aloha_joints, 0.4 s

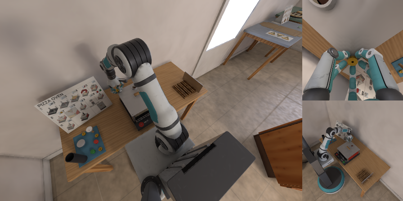R joints -9 34 94 0 52 -78, 629 96 178, 0 0 -100, 5 100 0, 33, tips 0 -25 146, 23 -7 146, 14 20 147, -14 20 146, -24 -8 146. Torso joints 710. Base. Camera 3 149 845, 47 -30 -83, -53 -85 0
[-0.165, 0.597, 1.632, 0.004, 0.907, -1.361, 0.21, 0.000, -0.025, 0.146, 0.023, -0.007, 0.146, 0.014, 0.020, 0.147, -0.014, 0.020, 0.146, -0.024, -0.008, 0.146, 0.710, 0.000, 0.000, 0.000]

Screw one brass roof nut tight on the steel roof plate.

[-0.167, 0.596, 1.634, -0.002, 0.905, -2.219, 0.18, 0.000, -0.022, 0.146, 0.020, -0.007, 0.146, 0.012, 0.017, 0.147, -0.013, 0.017, 0.146, -0.021, -0.007, 0.146, 0.710, 0.000, 0.000, 0.000]
